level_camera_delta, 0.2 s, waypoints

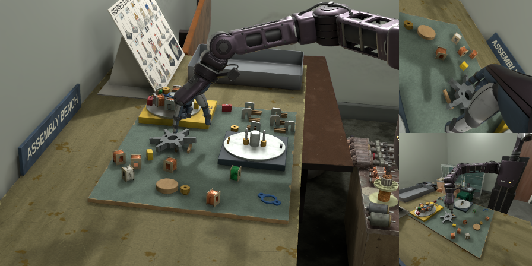R -1 665 1446, 10 99 -1, -92 9 -39, 50, tips 13 -3 104, 12 81 106, 5 37 62, -9 34 55, -19 34 49. Base. Camera 734, 1 43 90, 100 -3 0

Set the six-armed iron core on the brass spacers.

R462509507502521498499t500500500i500500500m500500501r500500500l500500499 B500500500
